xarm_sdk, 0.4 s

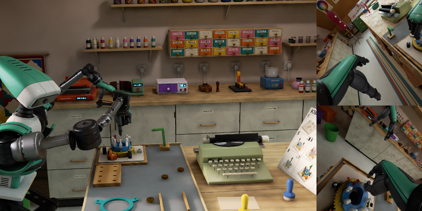R 478 181 127, -1 6 -100, 1 100 6, 10, tips 15 30 124, 15 65 126, 6 44 67, -10 41 60, -22 41 55. L 418 431 200, 0 -1 -100, -100 0 0, 96, tips 15 12 123, 21 -106 124, 4 -106 125, -13 -107 122, -28 -104 102. Base. Camera 527 -1713 701, 7 97 -23, 100 -8 -2
right.set_servo_cartesian([478.0, 181.2, 127.4, 176.8, -0.5, 179.5])
right.set_gripper_position(85)
right.move_thumb(15.0, 29.8, 124.3)
right.move_index(15.2, 64.7, 125.9)
right.move_middle(6.4, 44.1, 67.1)
right.move_ring(-10.0, 41.3, 60.5)
right.move_little(-22.0, 40.7, 54.6)
left.set_servo_cartesian([418.1, 430.8, 200.3, 179.9, -0.5, -90.0])
left.set_gripper_position(850)
left.move_thumb(15.1, 12.0, 123.1)
left.move_index(21.1, -105.7, 124.2)
left.move_middle(4.0, -106.2, 125.3)
left.move_ring(-12.5, -106.9, 121.6)
left.move_little(-28.1, -104.4, 102.2)
base.move(0.0, 0.0, 0.0)

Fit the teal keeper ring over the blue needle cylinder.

right.set_servo_cartesian([478.2, 181.4, 132.1, 176.8, -0.5, 179.5])
right.set_gripper_position(91)
right.move_thumb(14.7, 29.4, 124.4)
right.move_index(14.8, 65.0, 125.9)
right.move_middle(6.4, 44.2, 73.3)
right.move_ring(-9.9, 40.2, 65.9)
right.move_little(-21.1, 39.1, 58.9)
base.move(0.0, 0.1, 0.0)
